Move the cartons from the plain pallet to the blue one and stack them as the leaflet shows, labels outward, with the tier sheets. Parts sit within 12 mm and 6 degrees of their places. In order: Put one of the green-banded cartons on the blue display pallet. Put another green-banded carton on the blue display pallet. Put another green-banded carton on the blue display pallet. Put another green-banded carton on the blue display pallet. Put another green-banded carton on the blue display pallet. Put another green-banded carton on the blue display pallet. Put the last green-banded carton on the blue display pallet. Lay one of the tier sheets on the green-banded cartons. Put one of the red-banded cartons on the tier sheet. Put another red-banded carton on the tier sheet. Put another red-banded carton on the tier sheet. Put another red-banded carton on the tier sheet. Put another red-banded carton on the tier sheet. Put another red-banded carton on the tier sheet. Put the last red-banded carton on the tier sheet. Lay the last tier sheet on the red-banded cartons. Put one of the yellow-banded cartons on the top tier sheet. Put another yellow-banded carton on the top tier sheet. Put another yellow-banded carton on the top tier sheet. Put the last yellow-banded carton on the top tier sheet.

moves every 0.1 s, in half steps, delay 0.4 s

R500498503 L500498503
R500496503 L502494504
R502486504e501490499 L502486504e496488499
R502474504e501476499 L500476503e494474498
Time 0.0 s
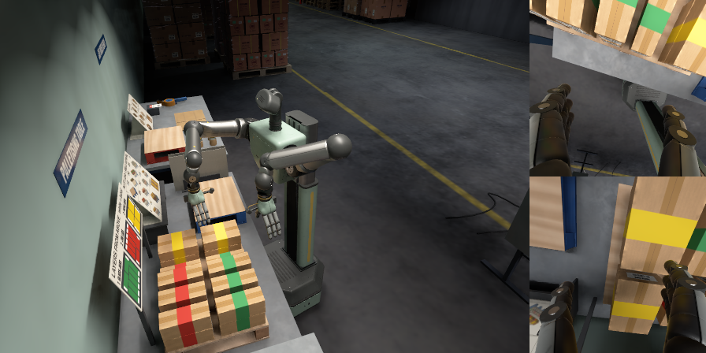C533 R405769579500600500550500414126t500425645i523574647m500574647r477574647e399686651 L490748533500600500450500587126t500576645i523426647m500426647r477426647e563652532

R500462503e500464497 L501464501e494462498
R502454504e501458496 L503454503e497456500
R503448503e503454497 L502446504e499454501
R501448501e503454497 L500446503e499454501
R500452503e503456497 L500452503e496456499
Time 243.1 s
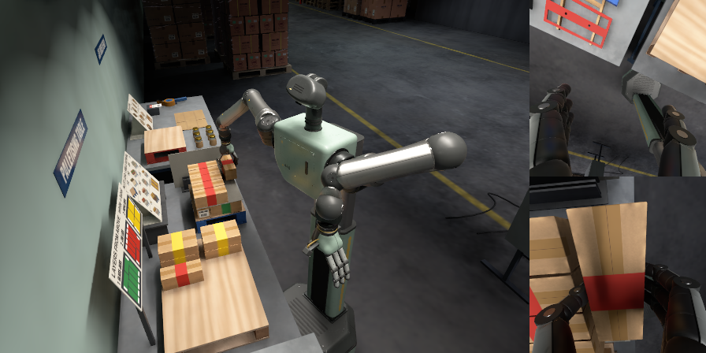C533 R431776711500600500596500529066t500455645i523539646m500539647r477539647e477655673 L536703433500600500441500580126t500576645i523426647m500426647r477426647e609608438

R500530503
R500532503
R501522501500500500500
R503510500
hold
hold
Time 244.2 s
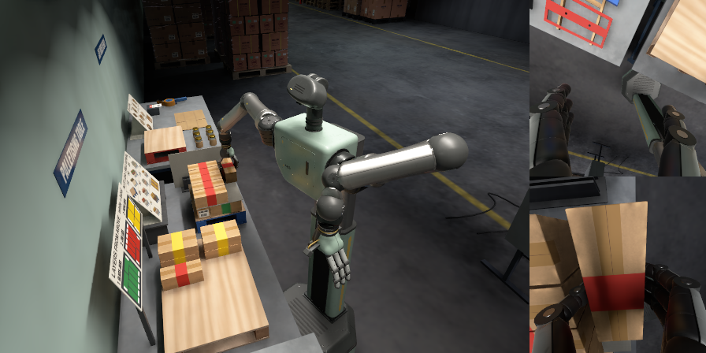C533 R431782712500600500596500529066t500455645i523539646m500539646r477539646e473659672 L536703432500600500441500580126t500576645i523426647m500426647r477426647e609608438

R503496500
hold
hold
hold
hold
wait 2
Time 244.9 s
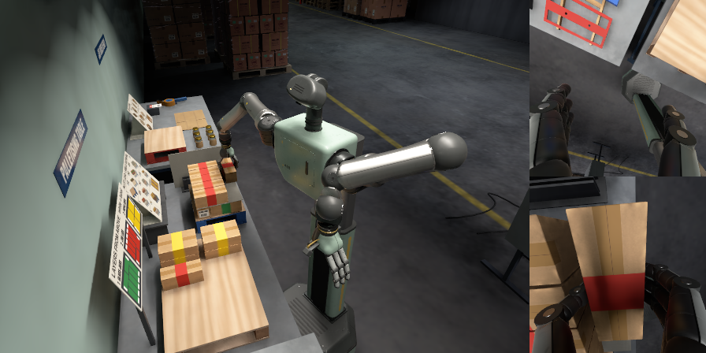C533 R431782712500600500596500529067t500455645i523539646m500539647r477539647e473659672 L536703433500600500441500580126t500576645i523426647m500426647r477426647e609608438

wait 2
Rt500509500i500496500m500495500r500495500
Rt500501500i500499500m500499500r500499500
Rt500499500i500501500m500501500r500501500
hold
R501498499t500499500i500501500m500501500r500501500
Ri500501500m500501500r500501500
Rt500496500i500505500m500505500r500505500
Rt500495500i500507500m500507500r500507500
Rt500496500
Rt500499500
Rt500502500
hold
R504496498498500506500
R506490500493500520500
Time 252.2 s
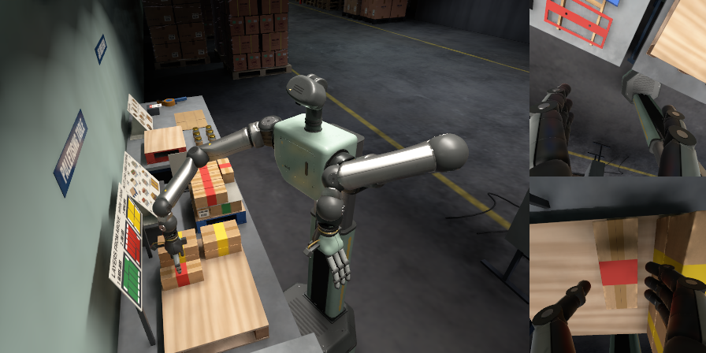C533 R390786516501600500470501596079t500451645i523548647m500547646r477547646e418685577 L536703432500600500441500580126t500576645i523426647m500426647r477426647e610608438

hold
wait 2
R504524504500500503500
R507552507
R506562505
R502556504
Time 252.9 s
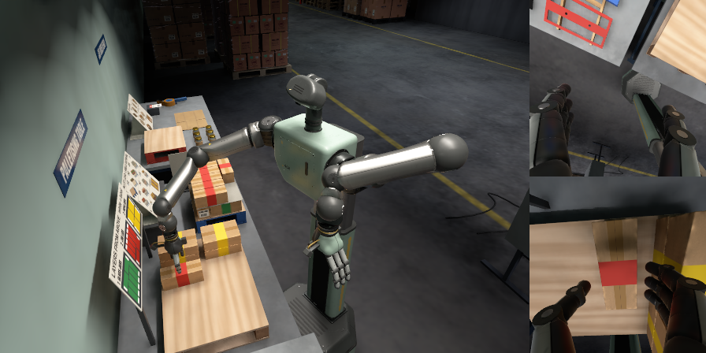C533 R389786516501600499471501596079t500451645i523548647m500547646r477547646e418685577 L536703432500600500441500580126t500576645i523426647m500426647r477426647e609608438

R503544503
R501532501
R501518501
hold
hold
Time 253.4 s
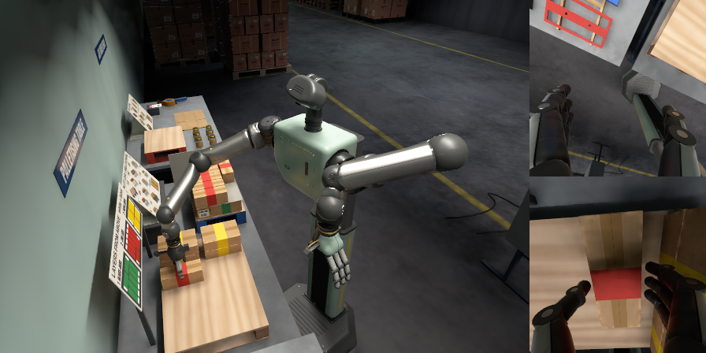C533 R390798517500600500470500596079t500451645i523548647m500547646r477547646e420691574 L536703432500600500441500580126t500576645i523426647m500426647r477426647e609608438

hold
hold
Rt500502500i500498500m500498500r500498500
Rt500505500i500495500m500495500r500495500
hold
Rt500504500i500495500m500495500r500495500
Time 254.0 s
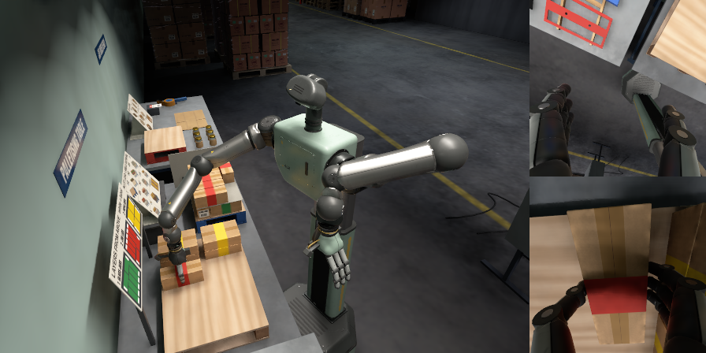C533 R390802517500600500471500596079t500451645i523547647m500547646r477547646e421693573 L536703432500600500441500580126t500576645i523426647m500426647r477426647e609608438

Rt500503500i500495500m500495500r500495500
Rt500498500i500495500
Rt500506500i500496500m500496500r500496500
Rt500514499i500494500m500493500r500493500
Rt500521497i500491499m500491499r500491499
Rt500519498m500491499r500491499
Rt500520497i500488499m500488499r500488499
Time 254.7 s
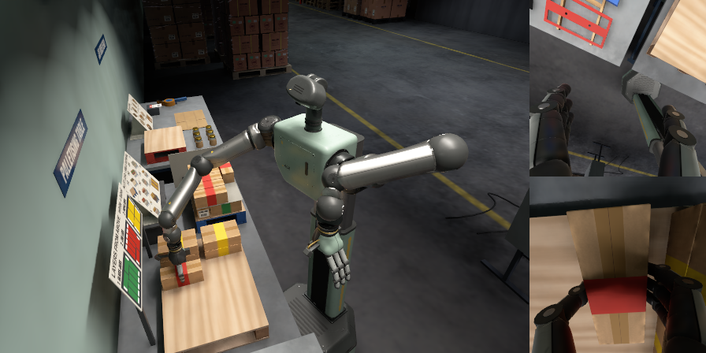C533 R390802517500600500471500596070t500454645i523541647m500541647r477541647e421693573 L536703432500600500441500580126t500576645i523426647m500426647r477426647e609608438

Rt500519498
Rt500518498i500489499r500489499
R503492503t500517498i500490499m500490499
R502468504t500516498r500490499
R500436506500502500500i500491499
R501402514500504500500r500491499
R503382527500506500500
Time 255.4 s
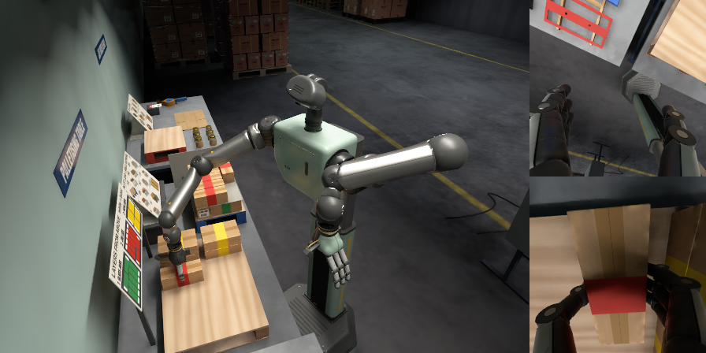C533 R390802517500600500471500596066t500457645i523540647m500540647r477540647e421693573 L536703432500600500441500580126t500576645i523426647m500426647r477426647e609608438

R504374538500510500500e478436555
R504380549501514499500e482420556
R507400573501520499500e487408572
R510428597501526499500e498420589
R517454617501532499500e509450604 Le496498499
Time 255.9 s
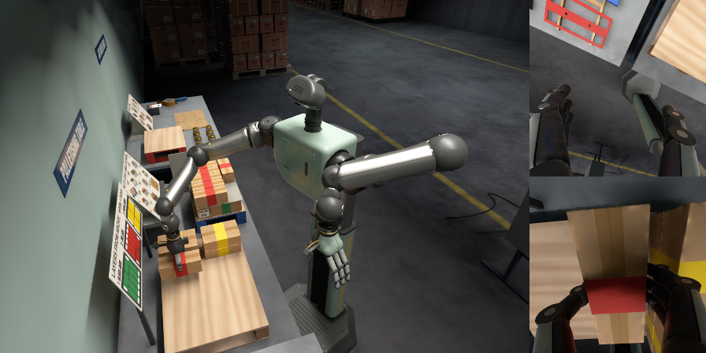C533 R390781520499600500474500597066t500456645i523540647m500540647r477540647e416680586 L536703432500600500441500580126t500576645i523426647m500426647r477426647e610608438

R522470623500534497500e522474613
R525480626500536497500
R527480626500536500500
R532478624500536500500
R534478621501536499500
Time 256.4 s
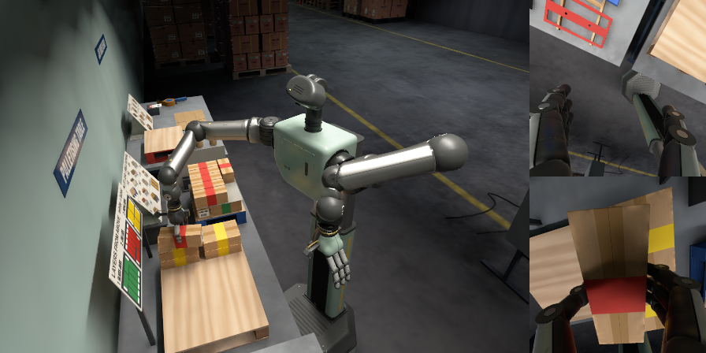C533 R392761541499600500494500600066t500456645i523540647m500540647r477540647e415664606 L536703432500600500441500580126t500576645i523426647m500426647r477426647e610608438

R538478620501536499500
R541480617500536500500
R545480618500536500500
R548482618501536499500
R554488617501536499500
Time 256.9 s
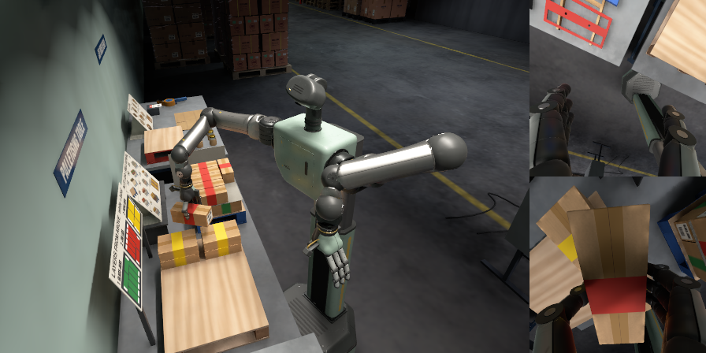C533 R401756578500600500531500595066t500456645i523540647m500540647r477540647e432663644 L536703433500600500441500580126t500576645i523426647m500426647r477426647e609608438

R556494614500536500500e603480565 Le496498499
R559496611500536500500e605452553 Le496498499
R562496611501536499500e602436539
R563494612501538499500e605440532
R565494608500536500500e609458525
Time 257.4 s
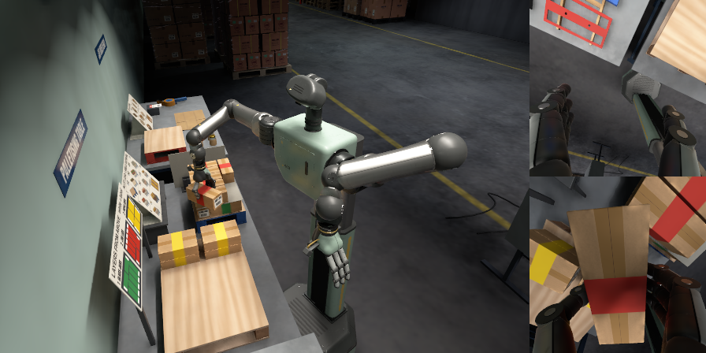C533 R414753610500600500562500579066t500456645i523540647m500540647r477540647e460662667 L536703433500600500441500580126t500576645i523426647m500426647r477426647e609608438

R570496608500536500500e610464517
R571502603500534500500e604476509
R570520596500534500500e588488503
R562546584500530500500e565504502
R545572558501520501500e530522502
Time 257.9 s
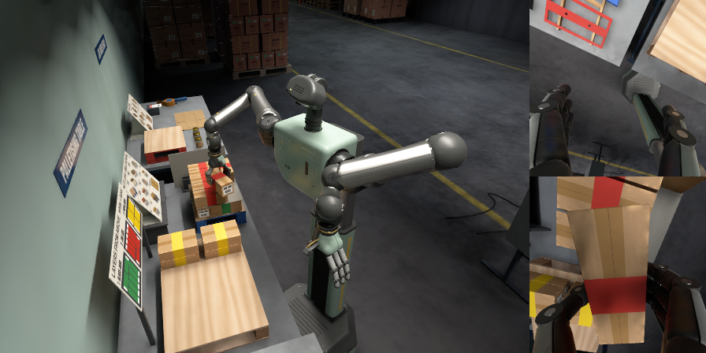C533 R430753641500600500585500553066t500456645i523540647m500540647r477540647e489648675 L536703433500600500441500580126t500576645i523426647m500426647r477426647e609608438

R524586530501510501500e496534504
R511578512501504499500e479532506
R503556503e476528503
R503528500e486516501
R504506498
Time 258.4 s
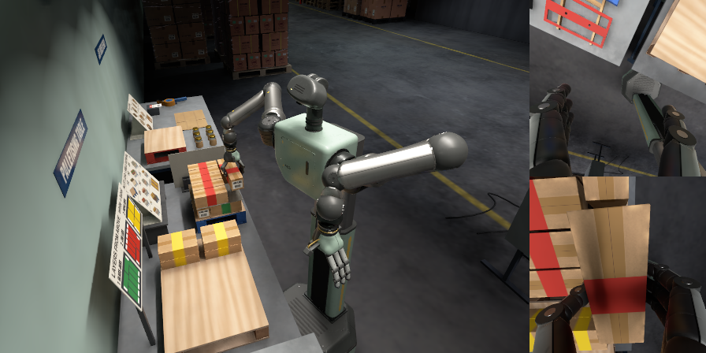C533 R445766662500600500595500530066t500456645i523540647m500540647r477540647e502651676 L536703433500600500441500580126t500576645i523426647m500426647r477426647e609608438

hold
hold
hold
hold
R501496499
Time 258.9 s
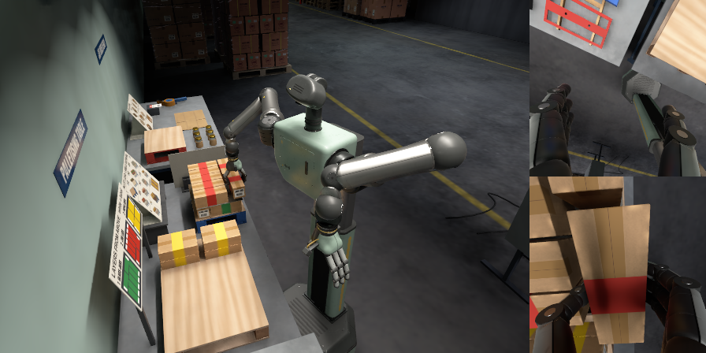C533 R446777663501600500596499529066t500456645i523540647m500540647r477540647e499655677 L536703433500600500441500580126t500576645i523426647m500426647r477426647e609608438

hold
R503494497499502501500
hold
R501496499
hold
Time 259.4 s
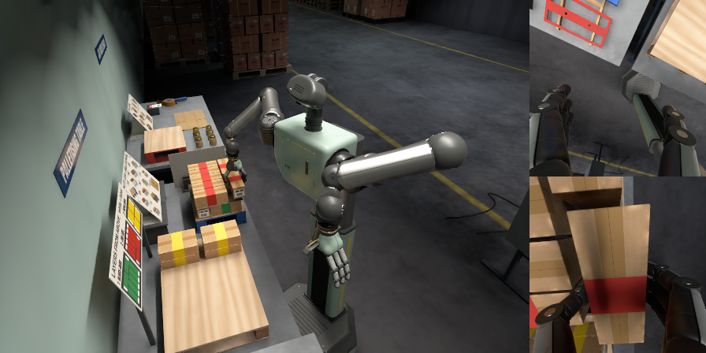C533 R446777663501600500596499529066t500456645i523540647m500540647r477540647e499655677 L536703433500600500441500580126t500576645i523426647m500426647r477426647e609608438

R497502503
R492510509
R491516513
R491516513501500501500
R494516510
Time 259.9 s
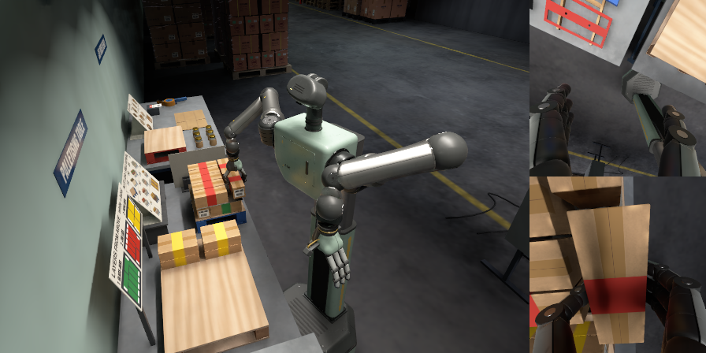C533 R446777663500600500596500528066t500456645i523540647m500540647r477540647e499655677 L536703433500600500441500580126t500576645i523426647m500426647r477426647e609608438

R496518504
R501514499
R501506499
hold
Rm500491499
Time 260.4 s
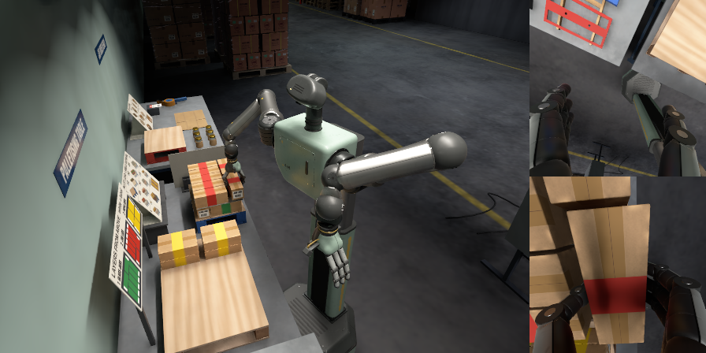C533 R443782666500600500596500528066t500456645i523540647m500540647r477540647e495658677 L536703433500600500441500580126t500576645i523426647m500426647r477426647e609608438

Rt500515498
R500498500
hold
hold
R500498500
R501496499
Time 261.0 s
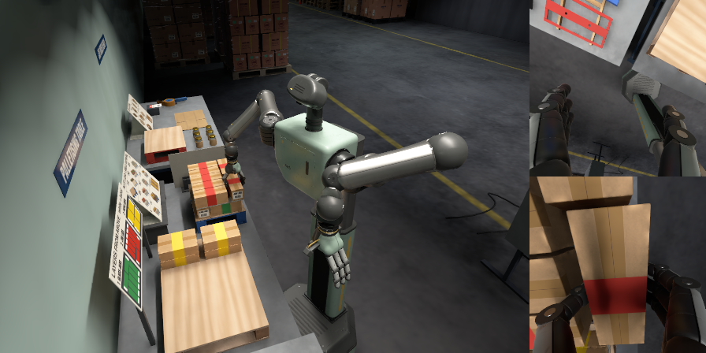C533 R443783666500600500596500528066t500456645i523540647m500540647r477540647e494658677 L536703433500600500441500580126t500576645i523426647m500426647r477426647e609608438

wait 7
R501498499t500513499i500493499m500493499r500493499
Rt500505500i500497500m500497500r500497500
Rt500499500i500501500m500501500r500501500
hold
Rt500499500i500501500m500501500r500501500
Rt500499500i500501500m500501500r500501500
Rt500497500i500503500m500503500r500503500
Rt500494500i500506500m500506500r500506500
Ri500505500m500505500r500505500
Rt500494500
R500498500499500501500
R503494500497500513500t500496500
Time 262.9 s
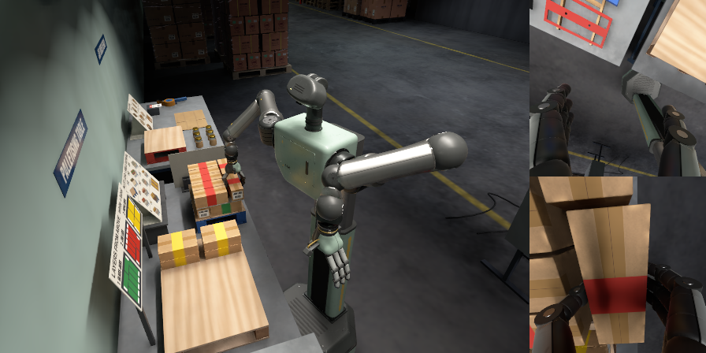C533 R443783666499600500596500528072t500454645i523543647m500543647r477543647e494658677 L536703433500600500441500580126t500576645i523426647m500426647r477426647e609608438

R504488501493500526500
R510480501489500533500t500498500e589484496
R511476502488500535500t500502500e587478492
R511474502489500536500t500503500e573476487
R509476502491500535500e563474486
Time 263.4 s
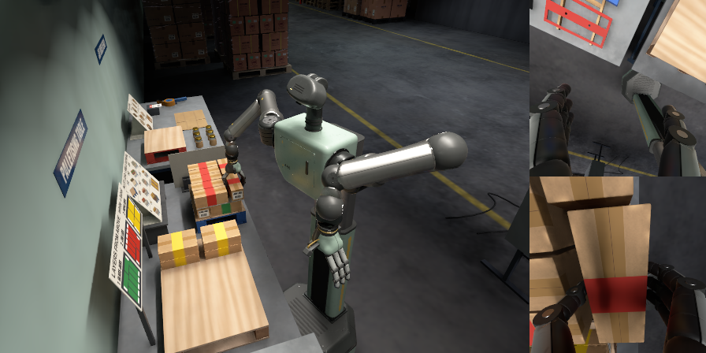C533 R443782666493600498596507528081t500449645i523547647m500547647r477547647e502657677 L536703433500600500441500580126t500576645i523426647m500426647r477426647e609608438

R501484501493500523500e535486491
R494494498e499492499
R487502497e478492504
R481500494e472490505
R481500494e468492503
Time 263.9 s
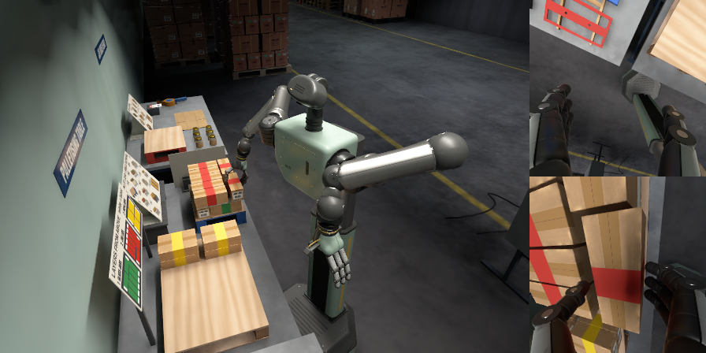C533 R444776666463592489589538526080t500450645i523547647m500547647r477547647e519651674 L536703433500600500441500580126t500576645i523426647m500426647r477426647e609608438

R483500493i500499500m500499500e473494503
R488500495e479492503
R491500498r500498500e477492501
Ri500498500m500498500
hold
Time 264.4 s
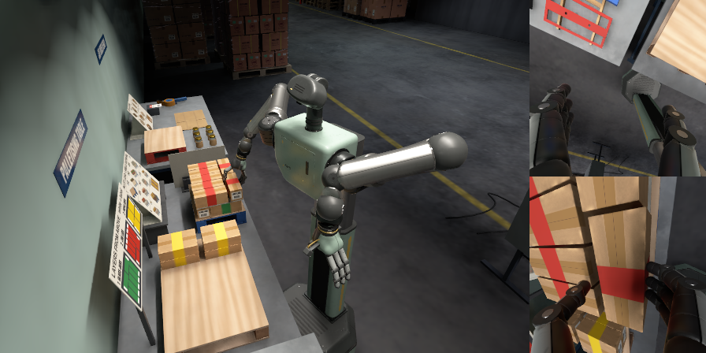C533 R441776666462592489588539526080t500450645i523548647m500548646r477549647e514649675 L536703433500600500441500580126t500576645i523426647m500426647r477426647e609608438

hold
R507468501t500501500i500499500m500499500r500499500e498460493
R509438505500504500500t500505500e485422484
R492428515501520493500t500508500i500500501e463412478
R469436520502538489500t500511500i500501500e445426478
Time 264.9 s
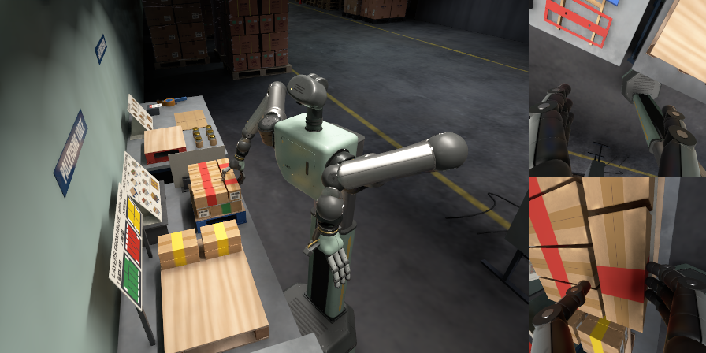C533 R439776665462592489588539526080t500450645i523548646m500548646r477548646e509647675 L536703433500600500441500580126t500576645i523426647m500426647r477426647e609608438

R452462524502550486500t500509500
R442482529500556482500t500508500
R440490532497556482500t500508500
R440490535497556482500t500510500
R441490533496556483500t500511500
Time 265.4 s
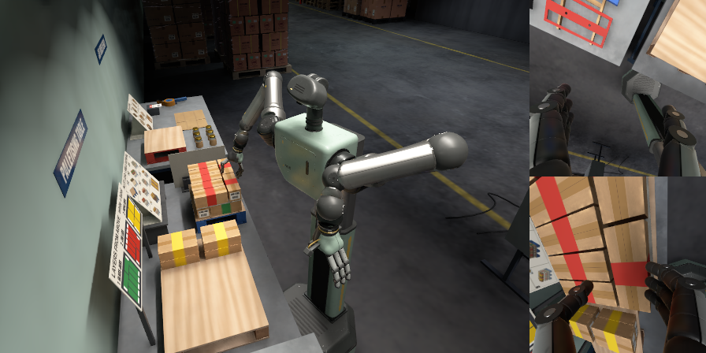C533 R437762668465593495593536513074t500456645i523548647m500548646r477548646e502630671 L536703433500600500441500580126t500576645i523426647m500426647r477426647e609608438

R441490530495558485500t500512500
R442488529492558485500t500512500
R442488532491556486500t500504499i500496500m500495500r500496500e439544497
R441490533491556486500t500501500i500499500m500498500r500498500
R441490533489556488500t500502500i500495500m500495500r500495500
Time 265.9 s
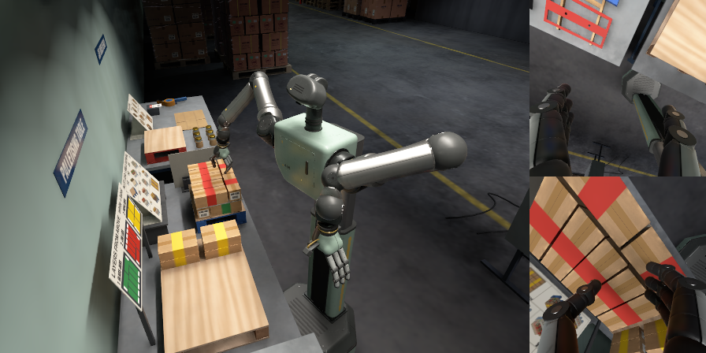C533 R419759678484598507589518458060t500470645i523549647m500548646r477548646e482634670 L536703433500600500441500580126t500576645i523426647m500426647r477426647e609608438

R445490532488554489500t500504500i500493500m500494500r500493500
R449490530488550492500i500490500m500490500r500490500
R460492524490538494500i500489500m500489500r500489500
R474494517493528496500i500488500m500488500r500488500
R488494508497516500500i500488500m500488500r500488500
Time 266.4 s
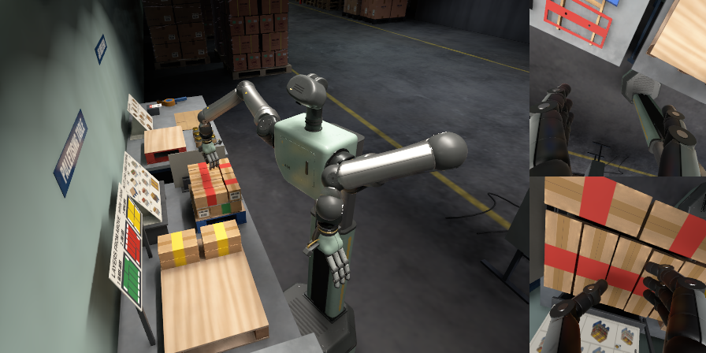C533 R405756685498600503560503420051t500476645i523547647m500545646r477545646e468644668 L536703433500600500441500580126t500576645i523426647m500426647r477426647e609608438

Ri500488500m500488500r500488500
Ri500488500m500488500r500488500
Rt500503499i500499500m500499500r500499500
Rt500510497i500497499m500497499r500497499
Rt500499500i500498500m500498500r500498500
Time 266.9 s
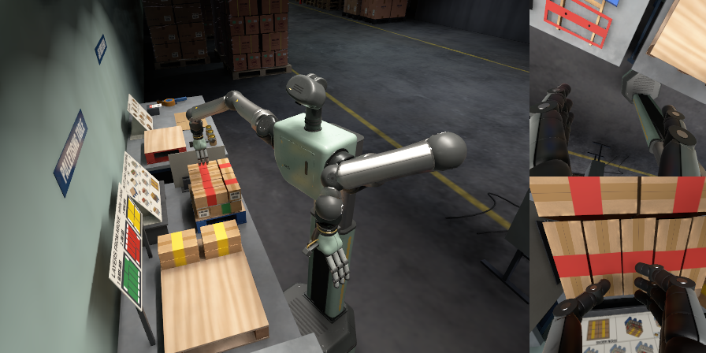C533 R395755690503600494531493405032t500480645i523531647m500530647r477530647e455653663 L536703433500600500441500580126t500576645i523426647m500426647r477426647e609608438

Rt500498501i500495500m500495500r500495500 B499497500
R503498500 B498490499
Rt500501500i500499500m500499500r500499500 B495479498
Rt500499500i500498500m500499500r500499500 B492468498
Rt500499500 B490458498
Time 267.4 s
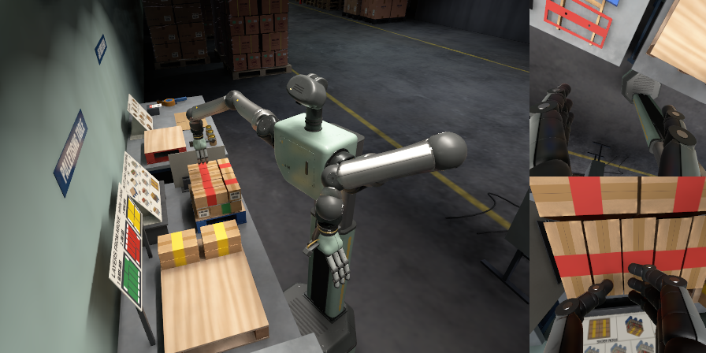C533 R395755690502600494531494405019t500485643i523523646m500522646r477522646e455653664 L536703433500600500441500580126t500576645i523426647m500426647r477426647e609608438

B488451497
B487446496
B486443496
B486443496
B486443496
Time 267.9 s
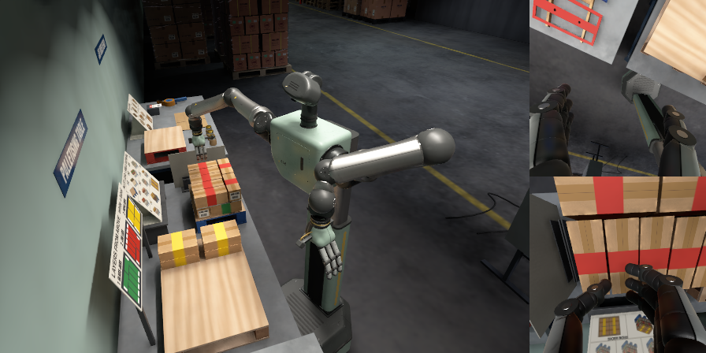C533 R391754703502600494531494405019t500482645i523519647m500518646r477518646e450653676 L531704444500600500441500581126t500576645i523426647m500426647r477426647e603608450

B488447496
B489454496
B491462497
B493472498
B496482499
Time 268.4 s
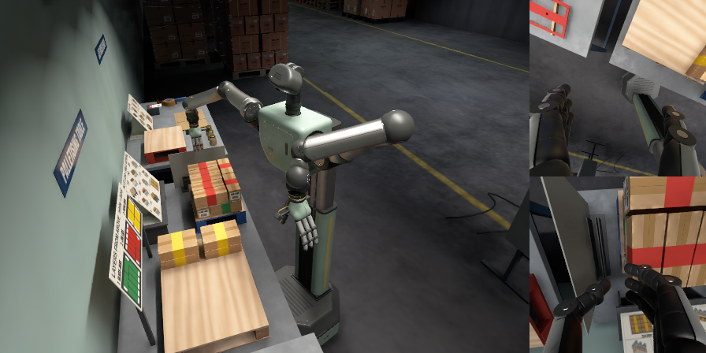C533 R379755738502600494529494405019t500481645i523518646m500518646r477518646e438653712 L515703477500600500442500582126t500576645i523426647m500426647r477426647e587608483

hold
hold
R504494496500500500500
hold
R500504506
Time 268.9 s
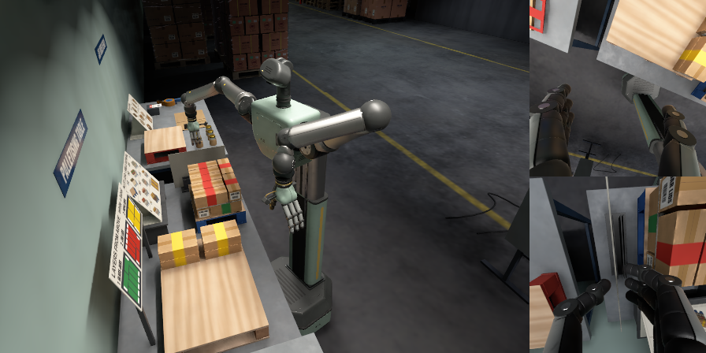C533 R374755755502600494529493404019t500481645i523518646m500518646r477518646e435652726 L507703493500600500443500582126t500576645i523426647m500426647r477426647e581608495

hold
hold
hold
hold
R504514498
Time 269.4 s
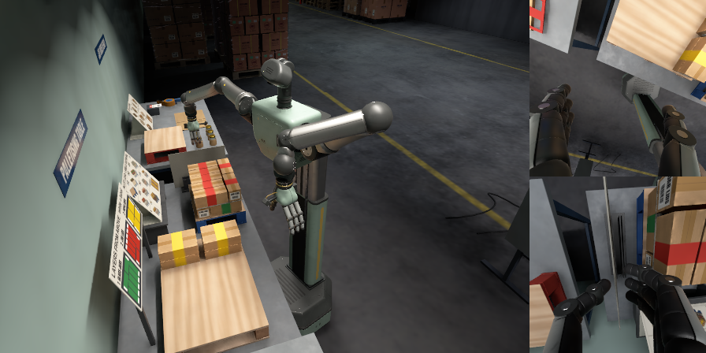C533 R374755754502600494529493404019t500481645i523518646m500518646r477518646e434653725 L508703492500600500443500582126t500576645i523426647m500426647r477426647e581608495

R504534501
R504542501
R503540500
R503542500
R504544498
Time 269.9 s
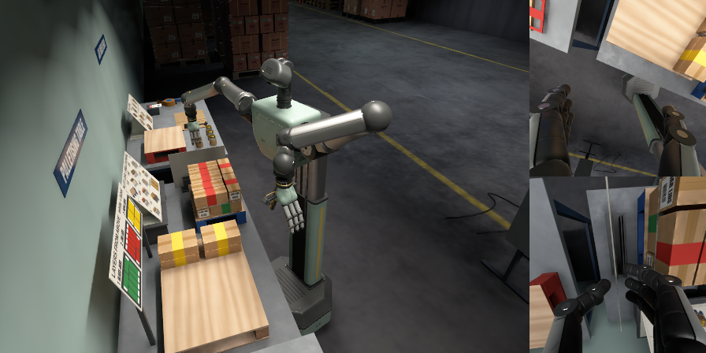C533 R375757754502600494529493404019t500481645i523518646m500518646r477518646e433655725 L508703492500600500443500582126t500576645i523426647m500426647r477426647e581608495

R504540498
R503532500
R503516500
hold
hold
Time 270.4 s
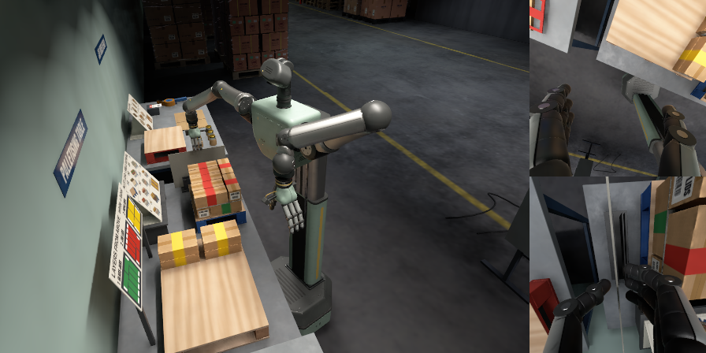C533 R375770754502600493529493404019t500481645i523518646m500518646r477518646e429660723 L508703492500600500443500582126t500576645i523426647m500426647r477426647e581608495

hold
R503498500
hold
Rt500503500i500497500m500497500r500497500
Rt500505500i500495500m500496500r500495500
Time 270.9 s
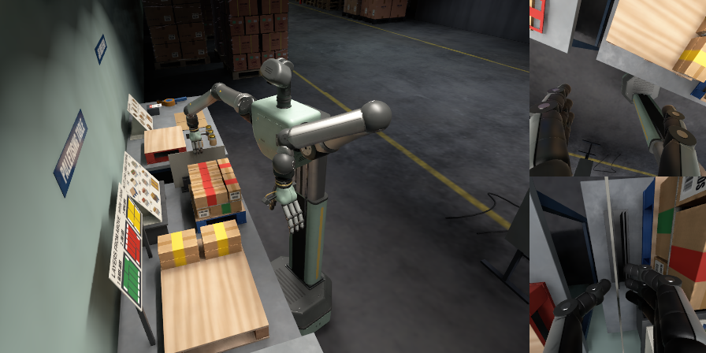C533 R375773754502600494529493404019t500481645i523518646m500518646r477518646e429661722 L508703492500600500443500582126t500576645i523426647m500426647r477426647e581608495

Rm500495500
Rt500505500i500495500m500495500r500495500
Rt500505500i500495500m500495500r500495500
Rt500505500i500495500m500495500r500495500
Rt500505500i500495500m500495500r500495500
Rt500505500i500495500m500495500r500495500
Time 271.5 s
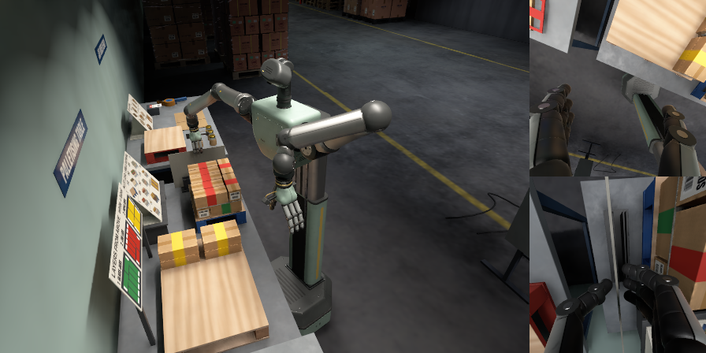C533 R375773754502600494529493404012t500485645i523514647m500514646r477514646e429661722 L508703492500600500443500582126t500576645i523426647m500426647r477426647e581608495

Rt500505500i500495500m500495500r500495500
Rt500504498i500498499m500498499r500498499
Rt500514493i500494497m500494497r500494497
Rt500522486i500489494m500489494r500489494
Rt500524485i500487493m500488493r500487493
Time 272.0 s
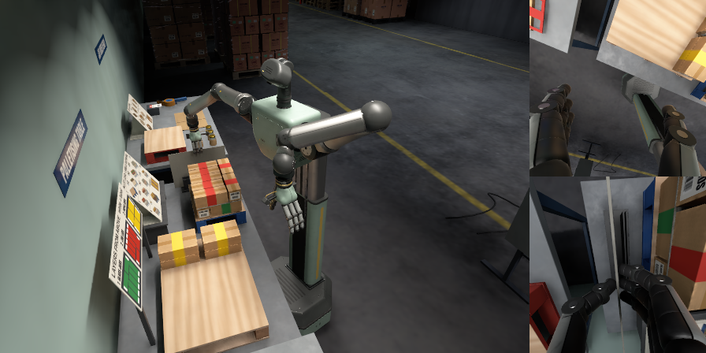C533 R375773754502600494529493404000t500490645i523508647m500508647r477508647e429661722 L508703492500600500443500582126t500576645i523426647m500426647r477426647e581608495

Rt500524486i500487494m500487494r500487494
hold
hold
Rr500487494
hold
R504496501
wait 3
R503472500
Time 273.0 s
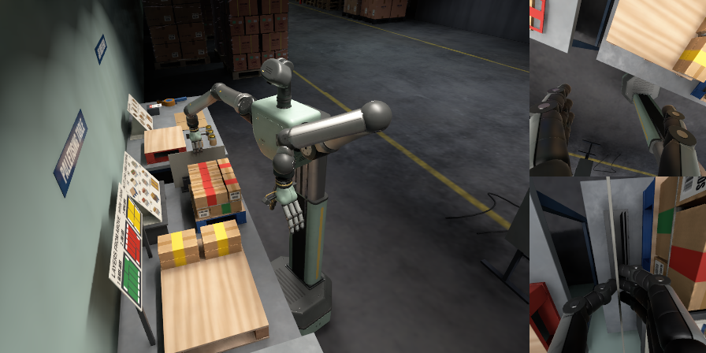C533 R375773754502600494529493404000t500492644i523507646m500507646r477507646e429661722 L508703492500600500443500582126t500576645i523426647m500426647r477426647e581608495

R503446500
R503420500
R503404500
R503400500
R503404500
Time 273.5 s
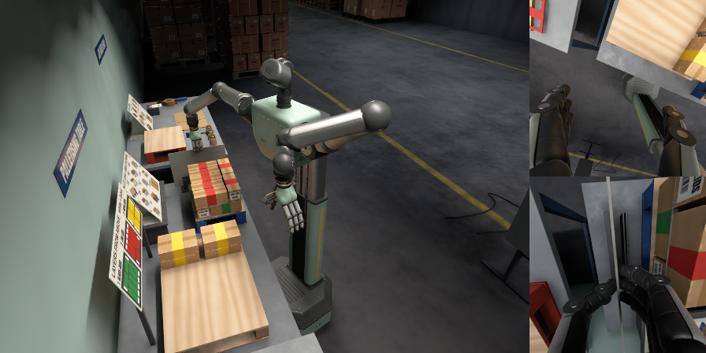C533 R375768754502600494529493404000t500492644i523507646m500507646r477507646e431658724 L507703492500600500443500582126t500576645i523426647m500426647r477426647e581608495

R501420499
R501440499
R503466500
R506486500
R504496498
